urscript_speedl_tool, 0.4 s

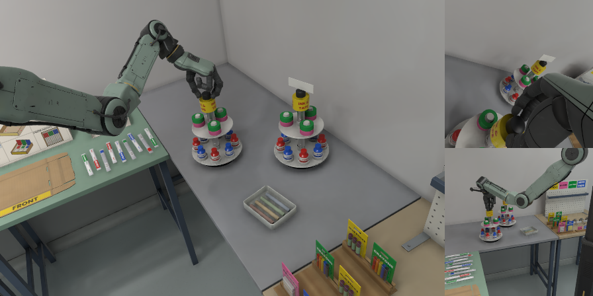R -145 609 1090, 0 100 0, 99 0 -10, 33, tips 19 30 148, 31 82 150, 8 82 150, -13 50 72. Base. Camera 893, -9 62 78, 99 14 0

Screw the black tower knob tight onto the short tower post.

speedl(in_tool([0.002, -0.001, 0.000, 0.01, -0.01, -1.48]), a=5)
rq_move(183)
set_thumb([0.000, 0.000, 0.000])
set_index([0.000, 0.000, 0.000])
set_middle([0.000, 0.000, 0.000])
set_ring([0.000, -0.002, 0.011])
set_base([0.000, 0.000, 0.000])
